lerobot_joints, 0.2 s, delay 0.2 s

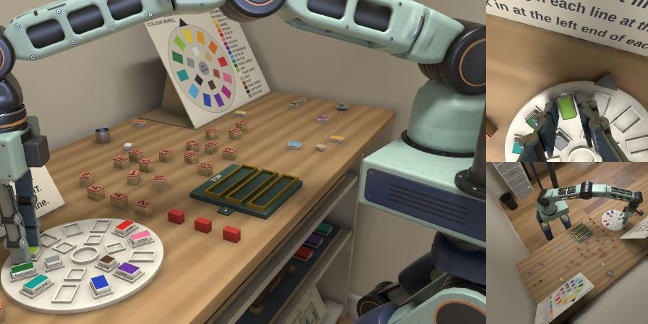R joints -51 67 14 41 -13 72 19, 420 571 34, 0 1 -100, 66 -75 -1, 27. Torso joints 302. Base. Camera -229 817 435, 61 -69 -40, -75 -66 0
{"j1.pos": -50.9, "j2.pos": 67.4, "j3.pos": 13.7, "j4.pos": 40.7, "j5.pos": -13.0, "j6.pos": 72.4, "j7.pos": 18.8, "grip.pos": 20, "t1.pos": 302.4, "forward.pos": 0.0, "left.pos": 0.0, "turn_left.pos": 0.0}

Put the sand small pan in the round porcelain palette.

{"j1.pos": -50.3, "j2.pos": 64.3, "j3.pos": 13.7, "j4.pos": 43.5, "j5.pos": -12.7, "j6.pos": 72.7, "j7.pos": 19.3, "grip.pos": 18, "t1.pos": 302.5, "forward.pos": -0.1, "left.pos": -0.1, "turn_left.pos": 0.0}
